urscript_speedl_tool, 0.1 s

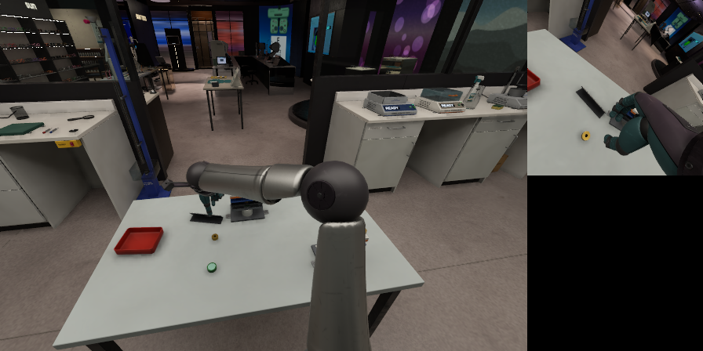R -190 507 571, 1 100 1, -14 -1 99, 33, tips 15 23 125, 24 71 126, 6 71 126, -10 40 66, -21 39 60. Base. Camera 672, 0 54 84, 100 0 0

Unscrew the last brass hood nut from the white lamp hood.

speedl(in_tool([-0.081, 0.139, -0.015, -0.01, 0.04, 0.59]), a=5)
rq_move(170)
set_thumb([0.000, 0.000, 0.000])
set_index([0.000, 0.000, 0.000])
set_middle([0.000, 0.000, 0.000])
set_ring([0.000, 0.000, 0.000])
set_little([0.000, 0.000, 0.000])
set_base([0.000, 0.000, 0.00])
